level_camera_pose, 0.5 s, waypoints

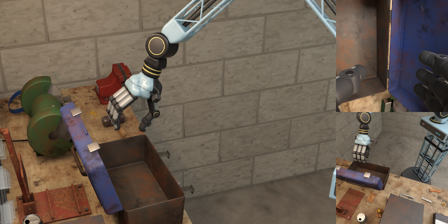R -132 960 1542, -39 90 -16, -84 -43 -33, 79, tips 0 -53 176, 30 50 178, 0 50 178, -30 50 178. Camera 1286, 0 51 86, 100 1 0
R467740635461590484416457467079t500500500i500500500m500500500r500500500

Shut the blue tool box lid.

R437733628458589483417455468079i500501500r500501500
